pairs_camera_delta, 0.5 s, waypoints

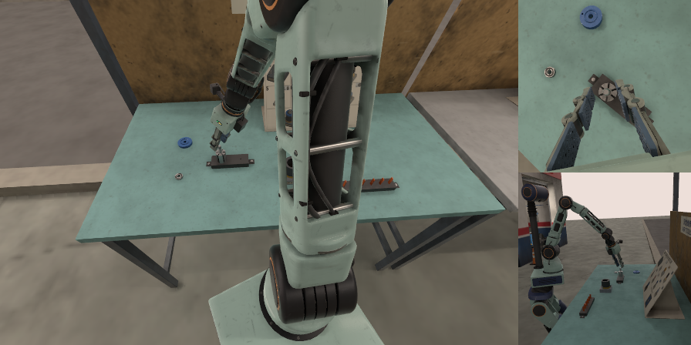R -135 -106 734, -36 38 85, 55 -65 53, 37. Camera 624, 0 -63 -78

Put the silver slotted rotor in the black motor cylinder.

position x=+1 y=+18 z=+21 rotation rx=+0.1 ry=+0.0 rz=+0.1 grip=-9
